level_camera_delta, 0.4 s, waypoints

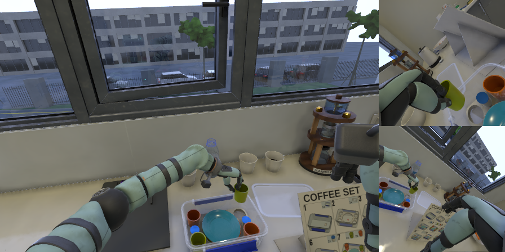R 185 181 151, 0 100 0, 38 0 93, 81, tips 13 -10 103, 18 89 104, 3 90 105. L 141 494 484, 23 97 -1, -96 22 -16, 0, tips 13 -33 104, 18 -44 105, 4 -46 105. Base. Camera 1393, -2 43 90, 100 5 0

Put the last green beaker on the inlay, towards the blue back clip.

R500500500 L500554498508498493501t501488495i499509496m500505498 B500500500
